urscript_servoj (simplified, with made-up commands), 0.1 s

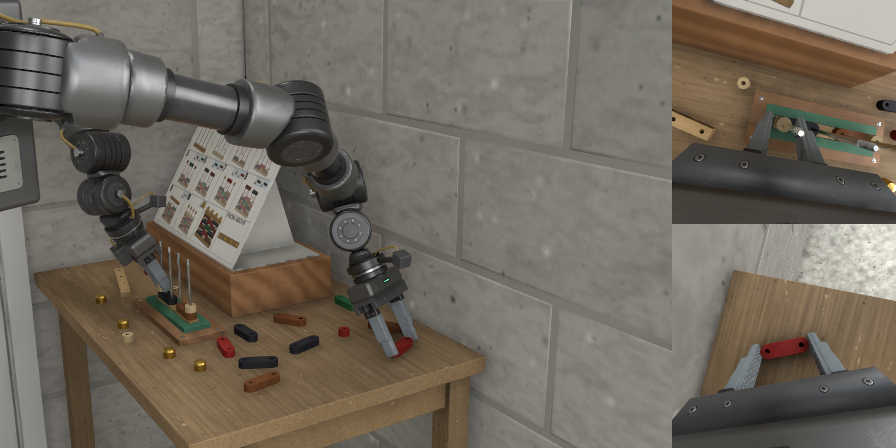R joints 77 26 -124 51 -66 -10 31, 592 -484 16, 1 -47 -88, -100 -2 0, 64. L joints 85 1 -125 97 -44 -35 -25, 519 -1 56, 43 -20 -88, -42 -91 0, 31. Torso joints 775. Camera -582 -1118 589, 81 53 -26, 54 -84 -1
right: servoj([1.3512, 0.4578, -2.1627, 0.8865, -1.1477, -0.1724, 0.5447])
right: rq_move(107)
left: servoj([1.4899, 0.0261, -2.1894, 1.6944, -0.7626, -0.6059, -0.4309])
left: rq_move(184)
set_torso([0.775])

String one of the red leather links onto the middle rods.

right: servoj([1.3554, 0.4607, -2.1608, 0.8969, -1.1527, -0.1760, 0.5498])
right: rq_move(132)
left: servoj([1.4916, 0.0275, -2.1891, 1.6989, -0.7652, -0.6077, -0.4278])
